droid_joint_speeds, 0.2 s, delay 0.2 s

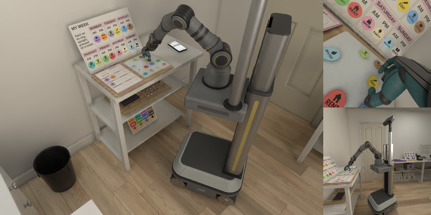R joints -18 42 -36 106 48 7 -14, 543 -140 25, 0 0 -100, 81 -58 0, 25, tips 13 13 90, 13 66 91, 5 37 62. Torso joints 501. Base. Camera -86 1085 877, 29 -67 -68, -92 -39 -1

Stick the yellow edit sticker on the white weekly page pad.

[0.14, 0.06, 0.18, -0.01, 0.03, -0.12, -0.05, 0.72, 0.000, 0.010, 0.000, -0.001, -0.018, -0.003, 0.000, 0.000, 0.000, 0.000, 0.000, 0.000, 0.00]
